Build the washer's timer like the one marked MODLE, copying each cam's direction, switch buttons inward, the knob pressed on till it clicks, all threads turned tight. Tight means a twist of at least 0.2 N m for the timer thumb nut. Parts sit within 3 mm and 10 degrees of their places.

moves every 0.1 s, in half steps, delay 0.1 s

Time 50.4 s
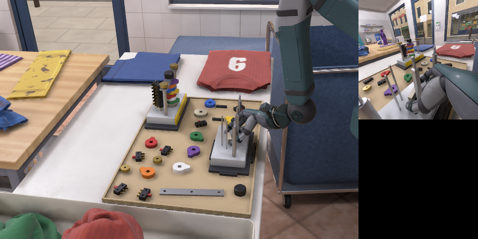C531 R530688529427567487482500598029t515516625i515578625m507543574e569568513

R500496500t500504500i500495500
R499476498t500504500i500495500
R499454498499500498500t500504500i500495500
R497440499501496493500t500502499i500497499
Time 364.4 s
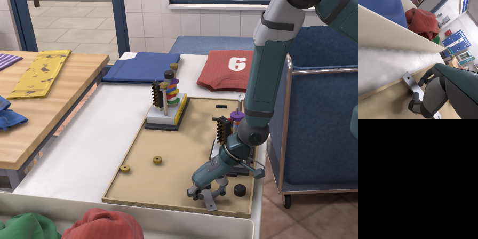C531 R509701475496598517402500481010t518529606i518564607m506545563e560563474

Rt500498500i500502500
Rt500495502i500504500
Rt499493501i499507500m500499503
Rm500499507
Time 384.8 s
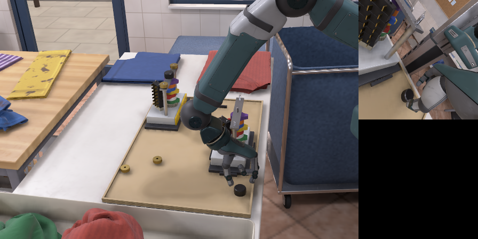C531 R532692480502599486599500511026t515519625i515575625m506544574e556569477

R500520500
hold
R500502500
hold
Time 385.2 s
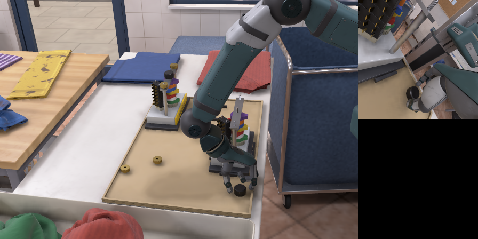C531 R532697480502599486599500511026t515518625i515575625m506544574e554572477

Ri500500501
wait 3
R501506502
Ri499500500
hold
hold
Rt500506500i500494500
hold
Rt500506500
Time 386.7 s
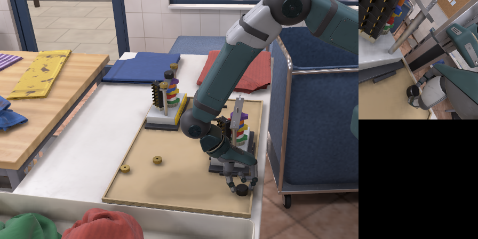C531 R532697480502599486599499511015t516526625i515570626m506544574e553572477

Rt500505498i500494498
Rt501508497i501490497m500500497
Rt502512496i502487496
Rt501512497i502488497m500500497
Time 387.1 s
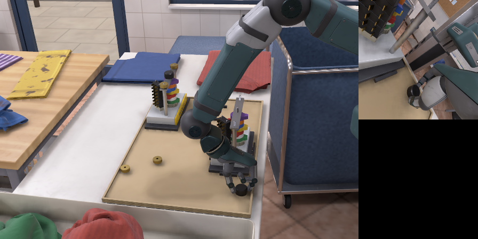C531 R532698480502599486599500511014t515527624i515568626m506544573e553572477

Rm500500497
R501486502495494504500t500511498m500500497
R502464504487484510500t501507499i501492499m500500497
R504436509474466522500t500505499i500495499m500500497
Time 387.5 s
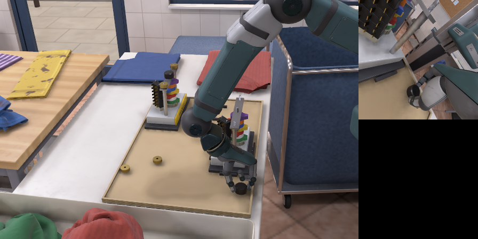C531 R532696480500599484599502514014t515527624i515568625m507544569e554571477

R504414516463446535500t501506499m500500497
R504402524459428546500t501507499i501493499
R505404533463416551500t501508498i501492498m500500498
R503410538471408554500t501509498i501491498m500501498
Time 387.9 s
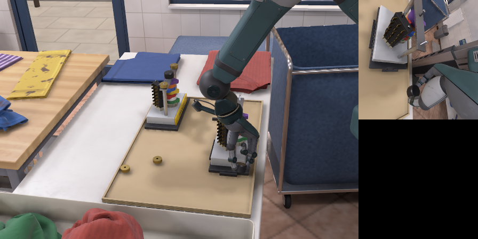C531 R532677483487589456580535548014t515527624i515569626m507544566e569553480

R500416541483404553500t501510498i501490498m500501498
R497424545495402550500t501511497i502489497m500501498
R498430551507402547500
R498436557518400542500
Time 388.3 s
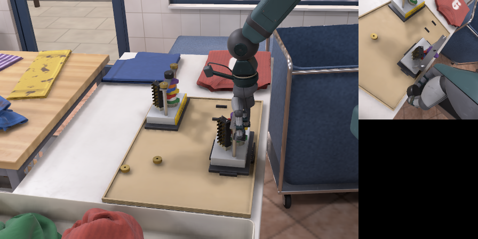C531 R532660492493580440515561578014t516527624i515568626m507545564e592538482

R501442563530400540500
R502454571539404536500
R503466579549406529500
R504484587557412522500
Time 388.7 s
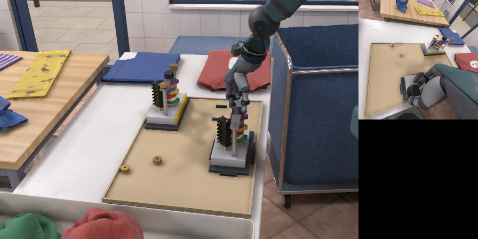C531 R533649506506591460444536575014t516527624i515568625m507545563e607532481

R506508591563420517500
R509530577559436510500
R507540547544456505500
R503536523525476502500
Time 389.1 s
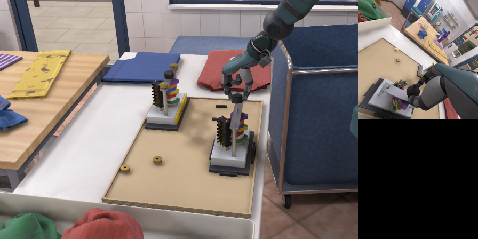C531 R534652524506600504410504543014t516527624i515568625m507545563e609532482

R502522510512488502500t501509498i501491498m500500499
R502510504504496500500t501506499i500494499
Rt501505499i500495499m500499501
Rm500499503
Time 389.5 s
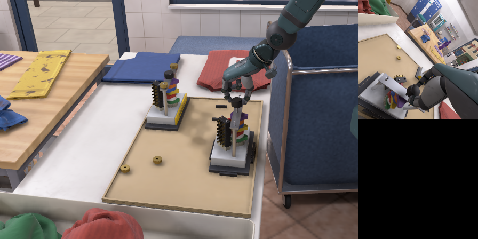C531 R534656527505599513407500536015t516527624i515568625m507545562e606533485

R500500500
Rm500500503
hold
hold
R504504500501502502500
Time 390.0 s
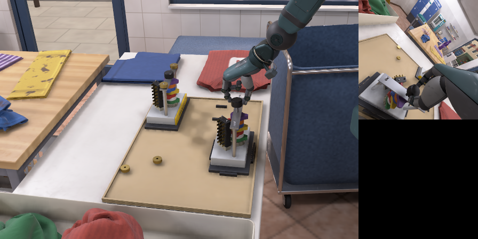C531 R534656527505599513407500536014t516527624i515569625m507544566e606533485

R506510500500504504500
R504520500
R502528499
R500522500
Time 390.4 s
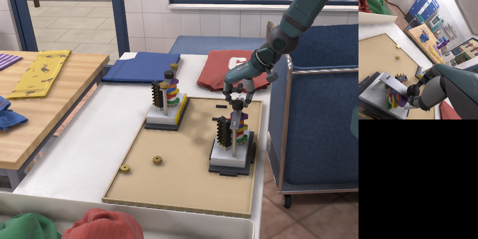C531 R535659527503599513407498538014t516527624i515569625m507544567e604534486

Rt500505499
hold
hold
Rt500504499i501495499
Rt500501500i500498500
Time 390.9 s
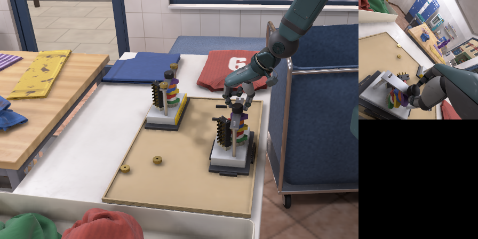C531 R535661527503599513407498538014t516527624i515569625m507544567e602535487

Rt500499500i500501500
Rt500497500i500503500
Rt500495500i500505500
Rt500493500i500506500m500499503
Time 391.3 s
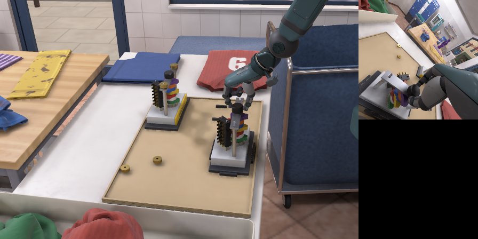C531 R535661527503599513407498538016t515526624i515571626m507544567e602535487

Ri500503500m500499505
Rm500500506
hold
Rm499500503
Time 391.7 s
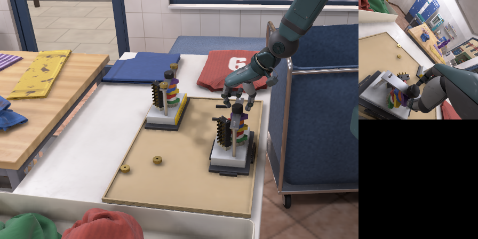C531 R535661527503599513407498537025t515520624i515575626m507543571e602535487

hold
hold
R500498500
R500492500
R502484499
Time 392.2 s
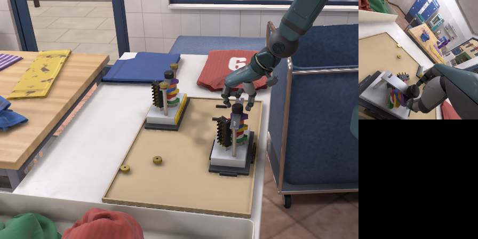C531 R535660527503599513407498537025t515519624i515575626m506543574e602535487

R506480498498504501500
R511480495492510501500
R521488489484522504500
R530498483479530507500
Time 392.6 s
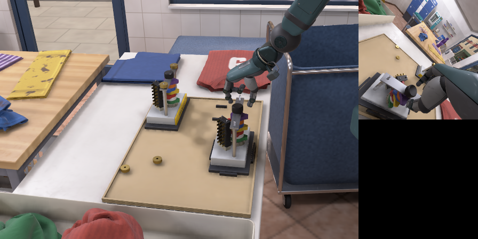C531 R536657526503600509409499542025t515519624i515575626m506543574e606533485

R523508488485524506500
R509514496
R502518499
R502524499
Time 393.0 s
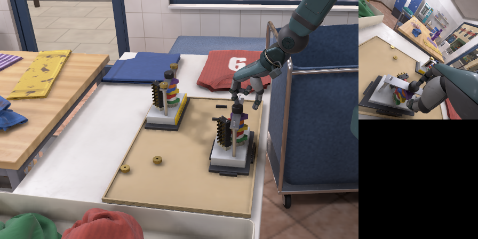C531 R540657523499600501416499554025t515519624i515575625m506543574e608532484

R504528498498500496500i501499500
R504534498
R504536498
R506538498
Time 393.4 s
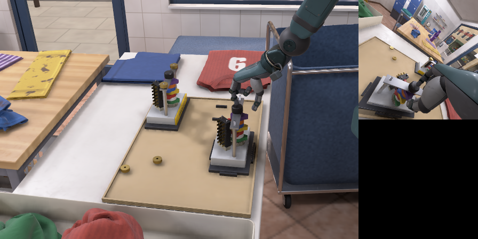C531 R539658524496600502416496554024t515519624i515574624m506543574e607533485

hold
Ri501501502
R505526496
R505516496i501501503
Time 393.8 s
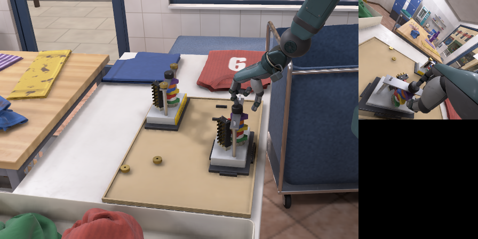C531 R539658524495600502416495554025t515519624i515574624m506543574e607533485

R504504498i501501502
R500492500
R484492509
R469494520i500499500
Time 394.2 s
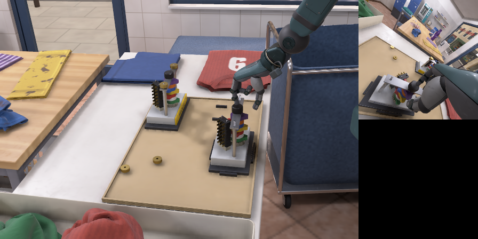C531 R539657523499600500416499554025t515519624i516576626m506543574e609532483

R471504519i499499499
R479514513
R492524506
R496528502
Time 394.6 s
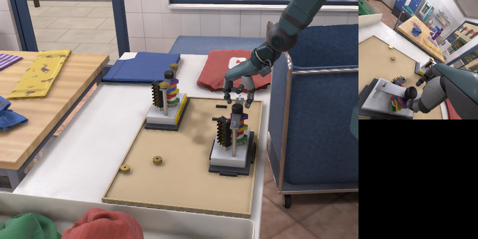C531 R534658527500600500416500554025t515519624i515575625m506543574e605534486

R500520500
hold
hold
hold
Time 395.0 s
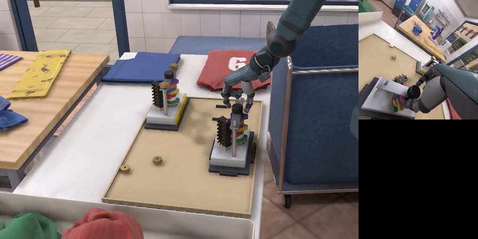C531 R534661527500600500416500554025t515519624i515575625m506543574e601535488

hold
Rt500505500i500495500
hold
Ri500495500
Rt500504500i500495500
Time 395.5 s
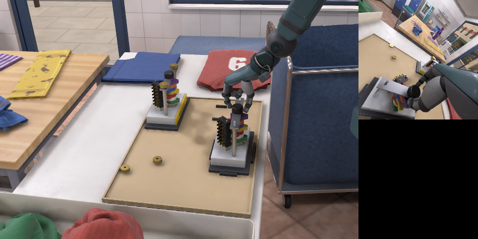C531 R534661527500600500416500554019t515523624i515571625m506543574e601535488

Rt500504500i500495500
Ri500495500
Rt499500500i500499500
Rt500506498i501493498m500500499
Rt501513497i502486496m501500497
Rt501519495i502482494
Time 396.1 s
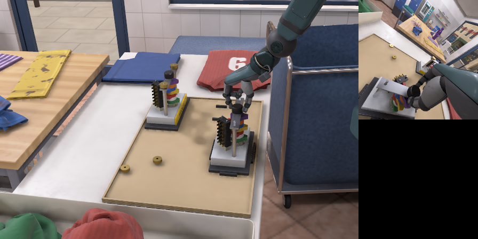C531 R534661527500600500416500554015t515525624i516567625m506543573e601535488

Rm500500497
Rt501518495i502482495m500500497
Rm500500497
R500496500m500500497
Rm500500497
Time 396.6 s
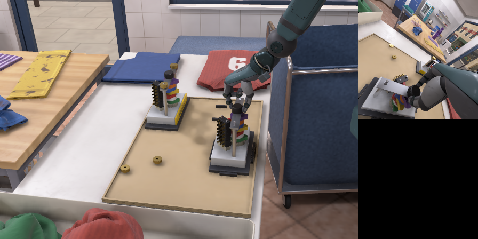C531 R534662527500600500416500554013t516526624i515566625m507543569e601535488

R500496500
Rm500500497
hold
hold
Rt500509498i501491498
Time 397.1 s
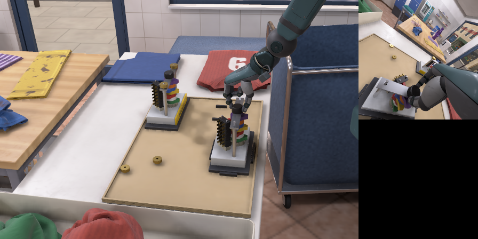C531 R534661527500600500416500554013t516526624i515566625m507543565e601535488

Rt500501500i500500501m500500501
Rt500498500i500502500
Rt500496500i500504500
Rt500493500i500508499m500500502
Rt500493500m500500506
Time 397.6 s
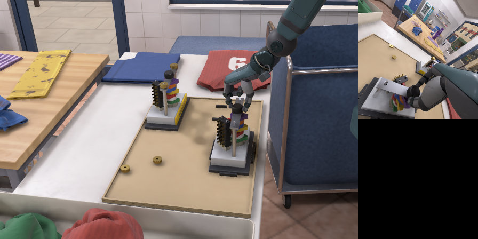C531 R534661527500600500416500554017t516524624i515569626m507543565e602535488

Rt500496500m500500506
Rt500499500i501501500m500500506
hold
Ri500499500m500500503
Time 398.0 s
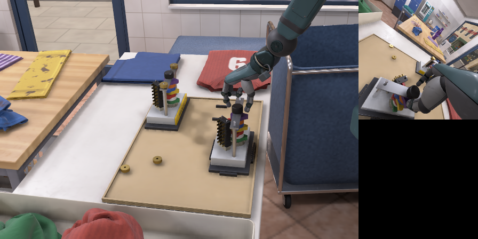C531 R534661527500600500416500554026t515518624i515576625m507543571e602535488

R496486500500498500500
R490462498502496499500
R465462493504488498500
R425490486510474498500
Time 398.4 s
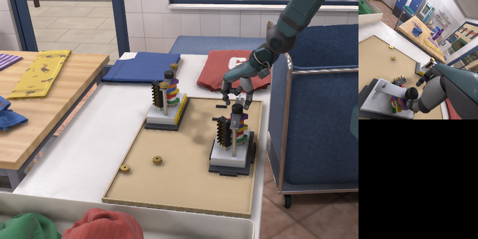C531 R533657527500600501415500553025t515518624i515575625m507543574e604534486

R391524483514464496500
R380546479517458495500
R386558477520458496500
R391566474523458499500
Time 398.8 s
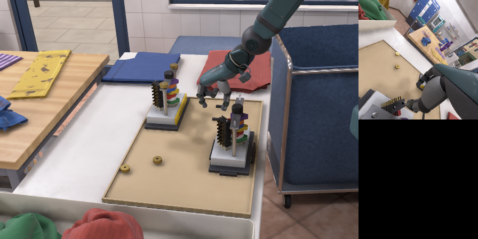C531 R514660524502599510405499532025t515518624i515575625m507543574e592539489

R392572476523458499500
R392576476523460499500
R399578478522464500500
R406578479520468500500
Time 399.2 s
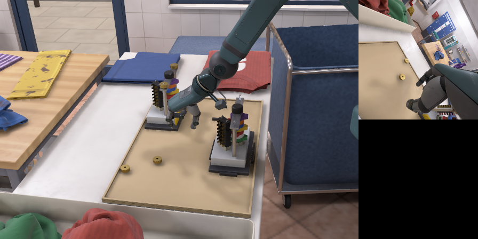C531 R492674521500597526400499502025t515518624i515575625m507543574e572553492

R425570482515476500500
R449558487510484502500
R470540491505492502500
R487520495503496501500
